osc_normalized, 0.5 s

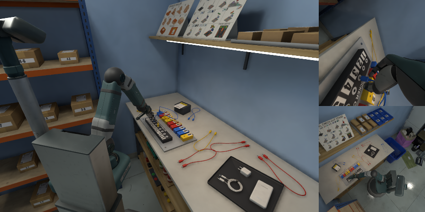R 609 -90 80, 26 -48 -84, 89 46 2, 11, tips 15 28 125, 15 65 125, 6 43 74. Base. Camera -438 -438 742, 86 25 -45, 26 -96 -3

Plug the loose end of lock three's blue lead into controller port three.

[0.011, -0.011, -0.029, -0.138, -0.057, 0.092, 0.76, 0.000, 0.000, 0.000, 0.000, 0.000, 0.000, 0.000, 0.000, 0.000, 0.000, 0.000, 0.000]
